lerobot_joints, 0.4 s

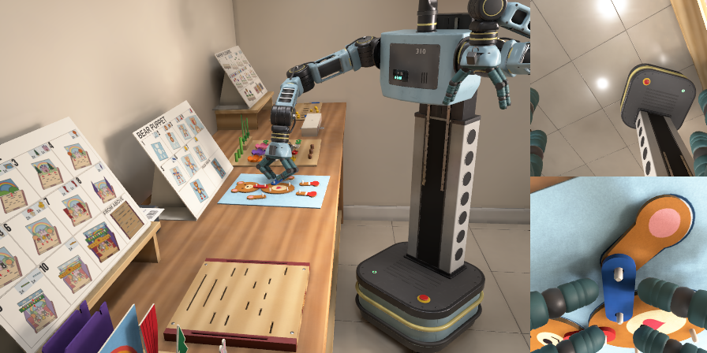R joints 70 35 -86 76 -111 62 111, 597 -163 791, 27 11 -96, -40 92 0, 23, tips 19 -20 109, 19 19 109, -19 17 109, -19 -17 109. L joints 116 86 -86 122 -72 114 -36, 342 356 1086, 0 0 -100, 24 -97 0, 112, tips 19 66 131, 19 -66 131, -19 -66 131, -19 66 131. Torso joints 662. Base. Camera 1393 929 1343, -53 -77 -37, -81 59 -7
{"right_j1.pos": 70.1, "right_j2.pos": 34.7, "right_j3.pos": -86.5, "right_j4.pos": 76.2, "right_j5.pos": -110.6, "right_j6.pos": 62.4, "right_j7.pos": 111.3, "right_grip.pos": 20, "right_thumb_x.pos": 18.5, "right_thumb_y.pos": -19.5, "right_thumb_z.pos": 109.3, "right_index_x.pos": 18.6, "right_index_y.pos": 19.3, "right_index_z.pos": 109.3, "right_middle_x.pos": -18.6, "right_middle_y.pos": 17.4, "right_middle_z.pos": 108.6, "right_ring_x.pos": -18.6, "right_ring_y.pos": -17.2, "right_ring_z.pos": 108.6, "left_j1.pos": 116.4, "left_j2.pos": 86.2, "left_j3.pos": -85.9, "left_j4.pos": 121.5, "left_j5.pos": -71.6, "left_j6.pos": 114.3, "left_j7.pos": -36.5, "left_grip.pos": 100, "left_thumb_x.pos": 18.5, "left_thumb_y.pos": 66.1, "left_thumb_z.pos": 131.0, "left_index_x.pos": 18.6, "left_index_y.pos": -66.1, "left_index_z.pos": 131.1, "left_middle_x.pos": -18.6, "left_middle_y.pos": -66.1, "left_middle_z.pos": 131.1, "left_ring_x.pos": -18.6, "left_ring_y.pos": 66.1, "left_ring_z.pos": 131.0, "t1.pos": 661.7, "forward.pos": 0.0, "left.pos": 0.0, "turn_left.pos": 0.0}

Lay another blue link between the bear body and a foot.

{"right_j1.pos": 70.8, "right_j2.pos": 35.4, "right_j3.pos": -86.2, "right_j4.pos": 77.5, "right_j5.pos": -110.3, "right_j6.pos": 63.4, "right_j7.pos": 111.6, "right_grip.pos": 22, "right_thumb_x.pos": 18.5, "right_thumb_y.pos": -20.1, "right_thumb_z.pos": 109.2, "right_index_x.pos": 18.6, "right_index_y.pos": 20.3, "right_index_z.pos": 109.3, "right_middle_x.pos": -18.6, "right_middle_y.pos": 20.9, "right_middle_z.pos": 109.6, "right_ring_x.pos": -18.6, "right_ring_y.pos": -20.8, "right_ring_z.pos": 109.0, "left_j1.pos": 116.4, "left_j2.pos": 86.2, "left_j3.pos": -85.9, "left_j4.pos": 121.5, "left_j5.pos": -71.6, "left_j6.pos": 114.3, "left_j7.pos": -36.5, "left_grip.pos": 100, "left_thumb_x.pos": 18.5, "left_thumb_y.pos": 66.1, "left_thumb_z.pos": 131.0, "left_index_x.pos": 18.6, "left_index_y.pos": -66.1, "left_index_z.pos": 131.1, "left_middle_x.pos": -18.6, "left_middle_y.pos": -66.1, "left_middle_z.pos": 131.1, "left_ring_x.pos": -18.6, "left_ring_y.pos": 66.1, "left_ring_z.pos": 131.0, "t1.pos": 661.7, "forward.pos": 0.0, "left.pos": 0.1, "turn_left.pos": 0.0}
